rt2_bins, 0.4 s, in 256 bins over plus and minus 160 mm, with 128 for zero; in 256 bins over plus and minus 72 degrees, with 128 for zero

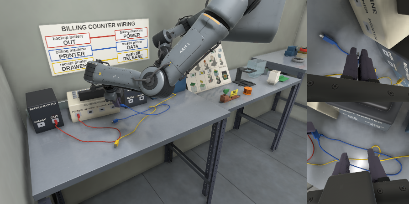R 421 -8 138, 42 16 -89, -12 -97 -23, 40. L 538 131 88, 8 -42 -90, 11 -90 43, 9. Base. Camera 43 886 560, 32 -82 -46, -93 -36 -1

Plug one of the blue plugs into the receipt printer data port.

0 129 158 127 148 119 115 148 116 124 138 122 124 104 254 128 128 128
